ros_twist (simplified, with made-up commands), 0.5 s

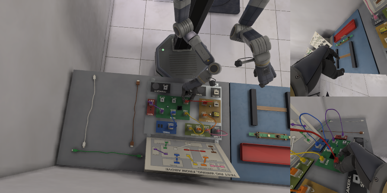R 558 -136 57, 68 -11 -73, -12 -99 3, 8, tips 15 30 124, 16 61 126, 7 45 62, -10 43 55, -22 42 51. L 504 202 229, -10 33 -94, -95 -30 0, 22, tips 15 -21 124, 15 -73 125, 6 -43 74, -10 -40 66, -21 -40 59. Base. Camera 812 -399 1206, -24 2 -97, 4 100 1

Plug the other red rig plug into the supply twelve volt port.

right_twist: {linear: {x: -0.001, y: 0.006, z: -0.007}, angular: {x: 0.00, y: 0.00, z: 0.00}}
right_gripper: {position: 0.000}
right_thumb: {thumb_x: 0.000, thumb_y: 0.000, thumb_z: 0.000}
right_index: {index_x: 0.000, index_y: 0.000, index_z: 0.000}
right_middle: {middle_x: 0.000, middle_y: 0.000, middle_z: 0.000}
right_ring: {ring_x: 0.000, ring_y: 0.000, ring_z: 0.000}
right_little: {little_x: 0.000, little_y: 0.000, little_z: 0.000}
left_twist: {linear: {x: 0.000, y: 0.000, z: 0.000}, angular: {x: 0.00, y: 0.00, z: 0.00}}
left_gripper: {position: 0.022}
left_thumb: {thumb_x: 0.000, thumb_y: 0.000, thumb_z: 0.000}
left_index: {index_x: 0.000, index_y: 0.000, index_z: 0.000}
left_middle: {middle_x: 0.000, middle_y: 0.000, middle_z: 0.000}
left_ring: {ring_x: 0.000, ring_y: 0.000, ring_z: 0.000}
left_little: {little_x: 0.000, little_y: 0.000, little_z: 0.000}
cmd_vel: {linear: {x: 0.000, y: 0.000}, angular: {z: 0.000}}
